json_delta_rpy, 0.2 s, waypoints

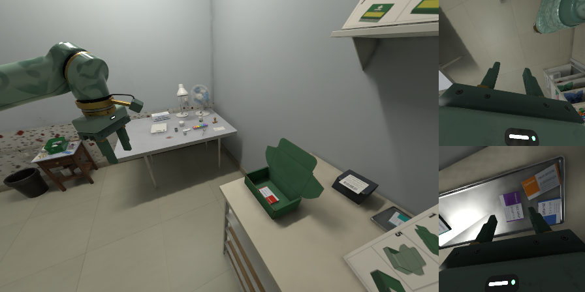R 313 -759 897, 6 -17 -98, -91 -41 1, 67. L 445 322 1172, 0 1 -100, -100 1 0, 50. Base. Head 6 34. Camera 145 10 1417, 83 9 -56, 11 -99 0

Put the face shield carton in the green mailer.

{"right": {"position": {"x": -0.9, "y": 1.9, "z": -33.5}, "rotation": {"roll": -0.5, "pitch": 0.0, "yaw": 0.5}, "grip": 0.60}, "left": {"position": {"x": 0.6, "y": -0.2, "z": -0.3}}, "base": {"forward": 0.0, "left": -0.2, "turn_left": 0.0}}
